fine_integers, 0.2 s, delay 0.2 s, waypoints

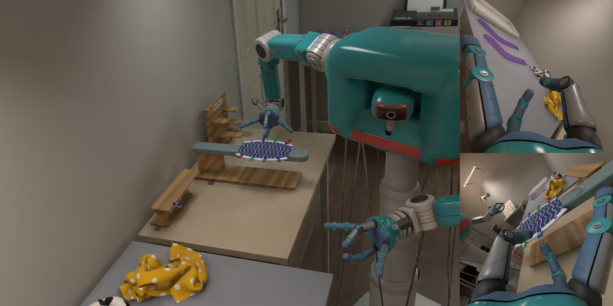R 44 -537 146, 85 52 -9, -4 -11 -99, 21, tips 0 -16 123, 96 0 109, 0 18 123, -96 0 108. L 534 159 246, 94 -34 -9, 8 -4 100, 18, tips 0 16 123, 95 0 110, 0 -16 123, -96 0 109. Base. Camera 1278 649 988, -58 -66 -48, -71 70 -10
4395,-53719,14592,-15394,7912,-8274,2054,0,-1622,12298,9568,0,10857,0,1772,12299,-9611,0,10839,53449,15888,24565,14360,9953,9228,1826,0,1607,12287,9454,0,11010,0,-1559,12311,-9605,0,10853,0,0,0

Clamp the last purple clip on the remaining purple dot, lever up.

9734,-53409,19871,-15050,9099,-9272,1802,0,-1570,12297,9668,0,10857,0,1558,12294,-9625,0,10824,53437,15911,24572,14344,9937,9246,1845,0,1614,12287,9674,0,10794,0,-1591,12272,-9621,0,10839,36,-2,4
